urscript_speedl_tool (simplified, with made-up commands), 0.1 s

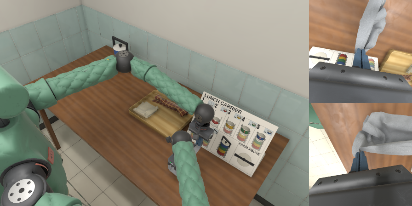R 106 1016 643, -1 100 0, 68 0 73, 2. L 216 976 766, 0 100 0, -75 0 66, 2. Base. Camera 1931, 0 68 74, 100 1 0

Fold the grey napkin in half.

right: speedl(in_tool([-0.030, -0.037, -0.118, 0.01, -0.01, -0.02]), a=5)
right: rq_move(246)
left: speedl(in_tool([0.003, -0.041, -0.092, 0.00, 0.00, 0.00]), a=5)
left: rq_move(247)
set_base([0.000, 0.000, 0.00])
